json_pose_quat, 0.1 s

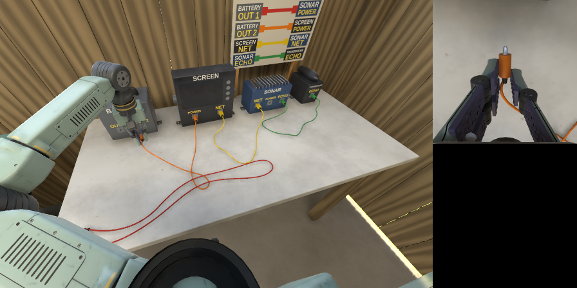R 756 112 872, 7 0 -100, 12 -99 0, 14. Base. Head -17 47. Camera 233 -24 1321, 66 -20 -73, -30 -95 0
{"arm": {"position": [0.756, 0.112, 0.872], "rotation": [0.000, -0.998, -0.059, -0.034], "gripper": 0.014}, "base": [0.000, 0.000, 0.000], "head": [-0.301, 0.812]}

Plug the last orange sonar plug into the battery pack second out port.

{"arm": {"position": [0.769, 0.112, 0.864], "rotation": [0.002, -0.999, -0.017, -0.039], "gripper": 0.000}}
